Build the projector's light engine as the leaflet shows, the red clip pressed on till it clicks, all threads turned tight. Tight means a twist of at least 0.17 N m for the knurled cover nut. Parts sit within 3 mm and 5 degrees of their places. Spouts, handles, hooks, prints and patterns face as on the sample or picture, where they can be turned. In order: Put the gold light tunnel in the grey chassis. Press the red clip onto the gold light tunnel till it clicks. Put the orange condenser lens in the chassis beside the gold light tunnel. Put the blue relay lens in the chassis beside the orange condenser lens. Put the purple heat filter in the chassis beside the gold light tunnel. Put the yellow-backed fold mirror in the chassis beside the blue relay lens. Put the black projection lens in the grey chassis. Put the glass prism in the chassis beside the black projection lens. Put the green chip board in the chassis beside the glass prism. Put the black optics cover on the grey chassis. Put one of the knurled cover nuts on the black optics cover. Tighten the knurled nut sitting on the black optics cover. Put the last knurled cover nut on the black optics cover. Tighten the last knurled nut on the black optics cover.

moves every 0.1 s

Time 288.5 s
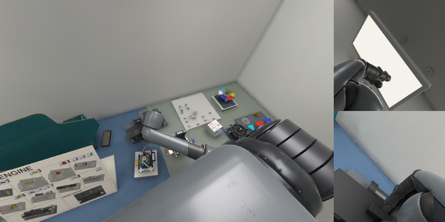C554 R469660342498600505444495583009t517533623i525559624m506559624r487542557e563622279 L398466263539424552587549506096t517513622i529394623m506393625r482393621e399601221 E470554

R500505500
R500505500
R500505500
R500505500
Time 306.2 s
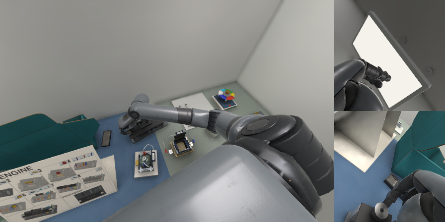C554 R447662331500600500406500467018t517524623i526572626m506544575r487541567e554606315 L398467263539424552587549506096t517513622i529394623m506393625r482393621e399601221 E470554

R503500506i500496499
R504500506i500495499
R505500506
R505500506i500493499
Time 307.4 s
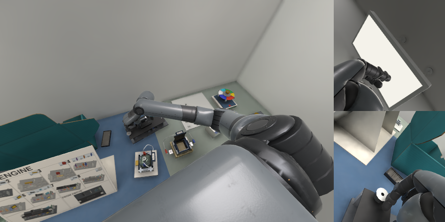C554 R453662335500600500405500467014t517524623i525564624m506544575r487541567e558605315 L398466263539424552587549506096t517513622i529394623m506393625r482393621e399601221 E470554

R504500495
R504500494i500503501
R504501493i500504501
R503501493i501505501
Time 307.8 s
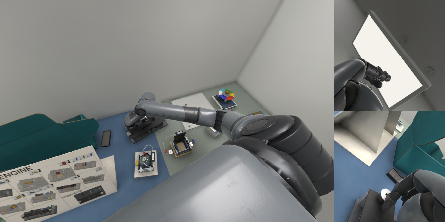C554 R455662334500600500406500467014t517524623i525564624m506544575r487541567e560605314 L398466263539424552587549506096t517513622i529394623m506393625r482393621e399601221 E470554

R501501493i501506501
R500501493i501506501
R499501492i501507501
R498501492i501508502
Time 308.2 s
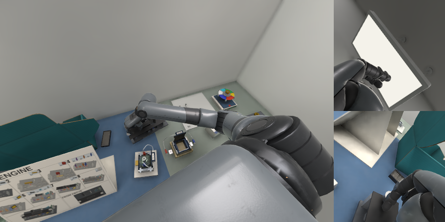C554 R455662331499600500406500467014t517524623i525564624m506544575r487541567e561605313 L398466263539424552587549506096t517513622i529394623m506393625r482393621e398601221 E470554

R497501492i501509502
R496501492i501510502
R495501493i501511502
R493500495i501512502
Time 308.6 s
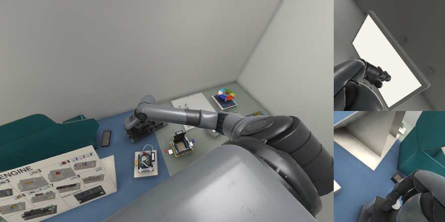C554 R455662329500600500406500467014t517524623i525565624m506544575r487541567e561606313 L398466263539424552587549506096t517513622i529394623m506393625r482393621e398601221 E470554

R492500496
R500500502i501512501
hold
hold
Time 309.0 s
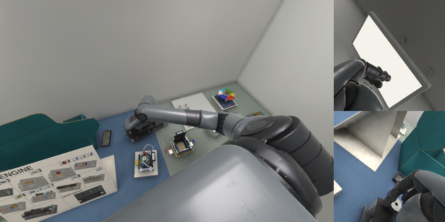C554 R455662328500600500406500467019t517524623i526574626m506544575r487541567e561606313 L398466263539424552587549506096t517513622i529394623m506393625r482393621e399601221 E470554

Ri500503500
Ri500501500
Ri500499500
Ri500499500
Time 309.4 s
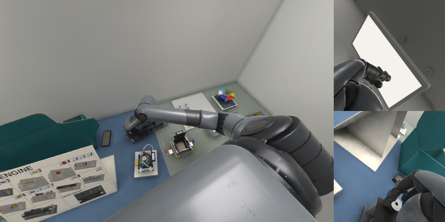C554 R455662328500600500406500467019t517524623i526574625m506544575r487541567e561606313 L398466263539424552587549506096t517513622i529394623m506393625r482393621e398601221 E470554

R496500500i500498500
R495500499i500498500
R494499498i500498500
R493499498i500499500
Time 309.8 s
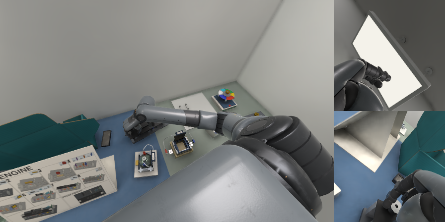C554 R454662327500600500406500467017t517524623i526570625m506544575r487541567e560606313 L398466263539424552587549506096t517513622i529394623m506393625r482393621e398601221 E470554

R492499499
R492499500
R492499502
R492499504i500504500
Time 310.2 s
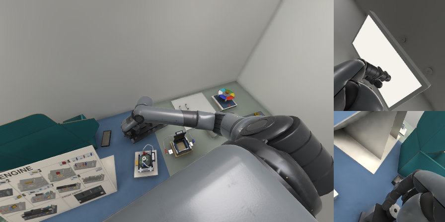C554 R452662327500600500406500467015t517524623i525567625m506544575r487541567e558607313 L398466263539424552587549506096t517513622i529394623m506393625r482393621e398601221 E470554

R492499506i501505500
R493499508
R493499509
R495499508i500499500
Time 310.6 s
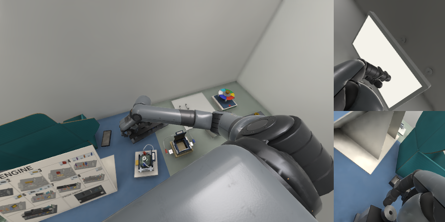C554 R449662328500600500406500467018t517524623i526573625m506544575r487541567e556607314 L398466263539424552587549506096t517513622i529394623m506393625r482393621e399601221 E470554

R498499508i500497500
R499499508i500496500
R499500508i500494500
R500500508i499493499
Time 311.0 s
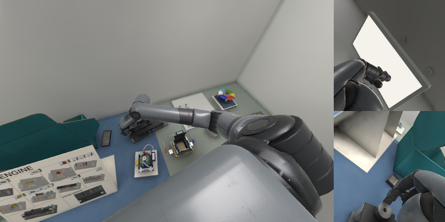C554 R448662331500600500406500467019t517524623i526575626m506544575r487541567e554606315 L398466263539424552587549506096t517513622i529394623m506393625r482393621e399601221 E470554

R501500508i499491499
R503500509i499491499 L501500502
R504500508i499490498
R505500507i499489498
